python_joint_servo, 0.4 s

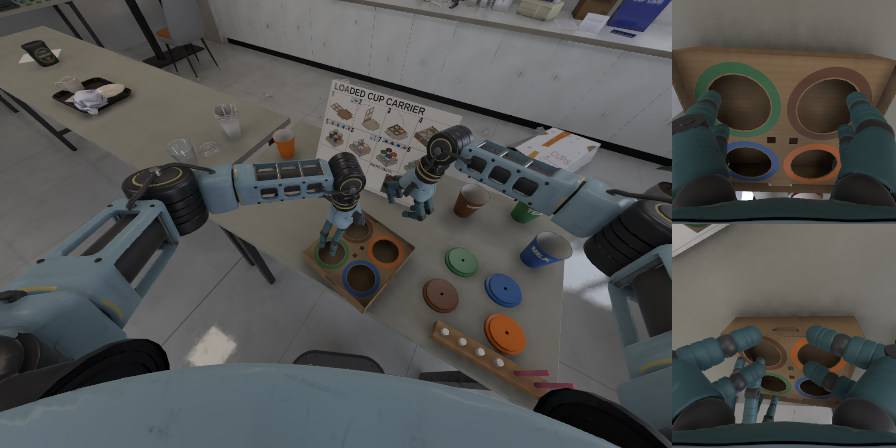R joints 75 37 -86 82 -92 74 -3, 537 -132 118, 1 23 -97, -68 -71 -18, 33, tips 19 -25 109, 19 25 109, -19 25 109, -19 -25 109. L joints 72 18 -91 86 -107 83 34, 462 21 81, 0 0 -100, 81 -58 0, 112, tips 18 66 131, 19 -66 131, -19 -66 131, -19 66 131. Torso joints 737. Base. Head 6 56. Camera 125 6 630, 55 6 -83, 10 -100 0
right.servo_j([1.316, 0.642, -1.502, 1.433, -1.606, 1.286, -0.057])
right.gripper.move(0.033)
right.move_thumb(0.019, -0.025, 0.109)
right.move_index(0.019, 0.025, 0.109)
right.move_middle(-0.019, 0.025, 0.109)
right.move_ring(-0.019, -0.025, 0.109)
left.servo_j([1.261, 0.307, -1.582, 1.495, -1.862, 1.448, 0.587])
left.gripper.move(0.112)
left.move_thumb(0.018, 0.066, 0.131)
left.move_index(0.019, -0.066, 0.131)
left.move_middle(-0.019, -0.066, 0.131)
left.move_ring(-0.019, 0.066, 0.131)
torso.move(0.737)
base.move(0.000, 0.000, 0.000)
head.move(0.100, 0.980)

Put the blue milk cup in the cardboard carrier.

right.gripper.move(0.072)
right.move_thumb(0.019, -0.049, 0.129)
right.move_index(0.019, 0.050, 0.129)
right.move_middle(-0.019, 0.050, 0.129)
right.move_ring(-0.019, -0.050, 0.129)
left.servo_j([1.261, 0.307, -1.582, 1.494, -1.862, 1.448, 0.587])
left.move_index(0.019, -0.066, 0.132)
